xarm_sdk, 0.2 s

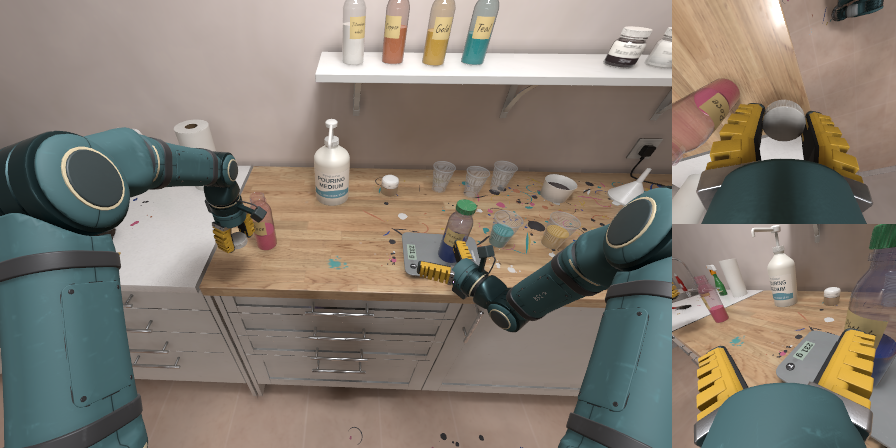R 611 -226 1028, 81 58 -7, 58 -81 0, 87. L 618 265 1058, 0 0 -100, -87 49 0, 41. Camera 93 2 1584, 74 3 -67, 4 -100 0
right.set_servo_cartesian([611.4, -226.1, 1027.6, 176.8, -86.0, 38.7])
right.set_gripper_position(850)
left.set_servo_cartesian([618.3, 265.1, 1058.1, 179.8, -0.2, -119.4])
left.set_gripper_position(400)

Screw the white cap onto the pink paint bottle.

right.set_servo_cartesian([618.0, -162.7, 1028.6, 176.7, -86.0, 41.7])
left.set_servo_cartesian([621.3, 264.4, 1083.1, 179.8, -0.2, -91.9])
left.set_gripper_position(307)
